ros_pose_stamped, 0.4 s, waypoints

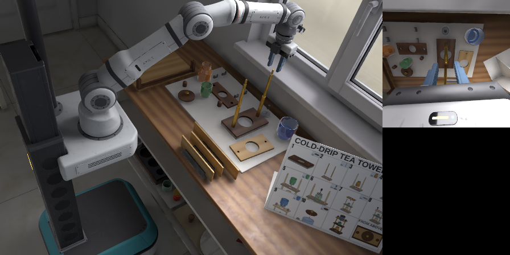R 743 -146 1074, 0 0 -100, 14 -99 0, 35. Base. Camera -242 -906 1884, 44 54 -71, 84 -53 11
pose: {position: {x: 0.7427, y: -0.1458, z: 1.0745}, orientation: {x: 0.998, y: 0.070, z: -0.001, w: 0.002}}
gripper: {position: 0.0355}
base: {forward: 0.0000, left: 0.0000, turn_left: 0.000}

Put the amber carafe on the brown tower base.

pose: {position: {x: 0.7433, y: -0.1459, z: 1.0789}, orientation: {x: 0.997, y: 0.077, z: -0.001, w: 0.005}}
base: {forward: 0.0001, left: 0.0000, turn_left: 0.000}
